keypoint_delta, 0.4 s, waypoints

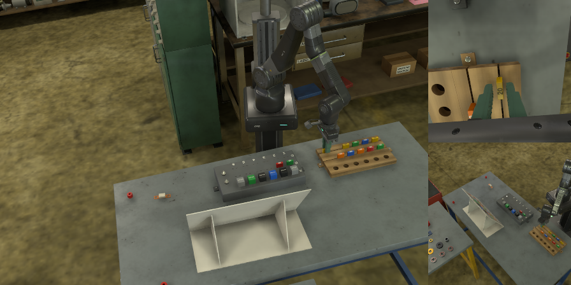R 357 1357 1528, 0 100 0, -22 0 98, 20. Base. Camera 1406, -6 64 76, 100 9 0

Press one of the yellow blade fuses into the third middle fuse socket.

R499510500502500500502500500 B500500500
